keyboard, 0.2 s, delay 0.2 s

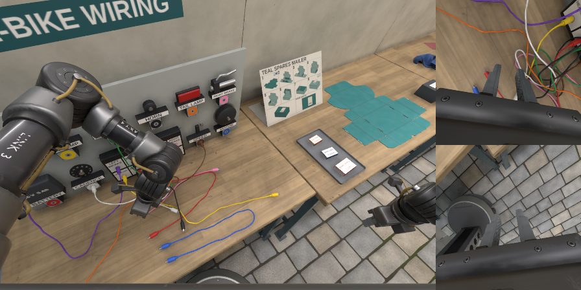R 490 641 195, -1 100 10, 99 0 10, 28. L -258 655 252, -43 90 3, 18 6 98, 28. Base. Head 0 52. Camera 1594, 0 78 62, 100 0 0

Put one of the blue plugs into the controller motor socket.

L> d34 f23 s26 i1 q10 j5
